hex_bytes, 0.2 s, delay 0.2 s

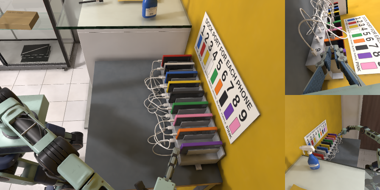R 153 709 269, 39 11 92, -2 -99 13, 11. Base. Camera 802, 3 79 61, 100 -4 0

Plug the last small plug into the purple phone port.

800800800800800800FFF800800800
